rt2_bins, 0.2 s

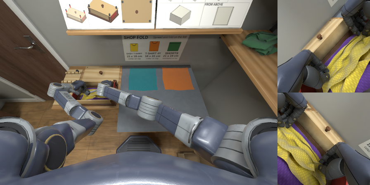R 516 256 34, 6 1 -100, 95 29 6, 0, tips 18 39 123, 21 54 126, 3 47 126, -13 47 122, -28 49 109. L 514 427 34, 6 -2 -100, -96 26 -6, 0, tips 17 -35 123, 21 -48 125, 5 -44 124, -13 -46 122, -28 -49 109. Base. Head 0 60. Camera 100 2 724, 50 0 -87, 0 -100 0

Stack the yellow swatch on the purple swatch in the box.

0 126 128 128 128 129 128 255 125 109 137 129 142 133 127 141 131 128 135 128 127 135 128 126 128 128 128 128 128 255 126 144 136 130 111 134 127 118 131 128 123 128 128 122 128 128 128 128 128 128
